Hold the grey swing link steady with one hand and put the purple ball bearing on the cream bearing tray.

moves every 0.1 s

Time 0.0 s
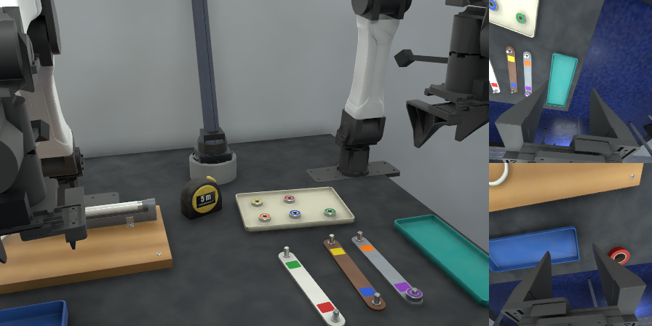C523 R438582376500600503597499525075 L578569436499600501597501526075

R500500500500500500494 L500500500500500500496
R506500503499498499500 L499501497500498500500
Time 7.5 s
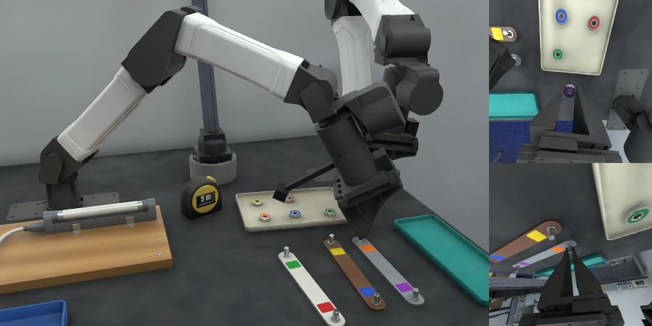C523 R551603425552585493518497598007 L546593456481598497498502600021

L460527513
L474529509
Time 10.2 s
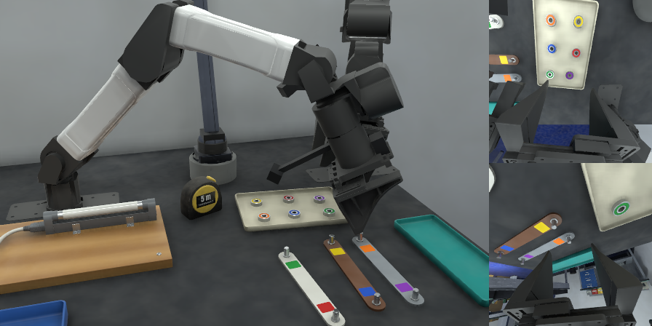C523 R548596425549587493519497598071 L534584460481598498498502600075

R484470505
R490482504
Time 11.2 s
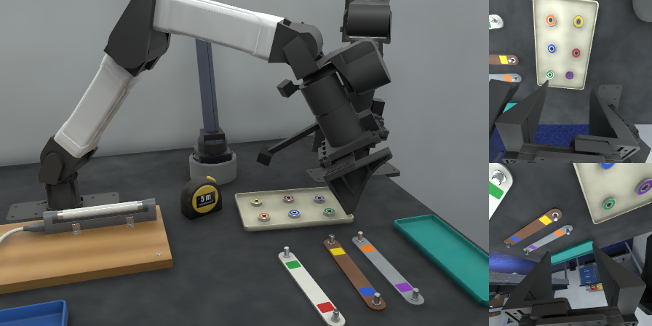C523 R544588426551585493519497598075 L534584460481598498498502600075

hold
hold
hold
hold
hold
hold
hold
hold
hold
hold
hold
hold
hold
hold
hold
hold
hold
hold
hold
hold
hold
L500497499
done
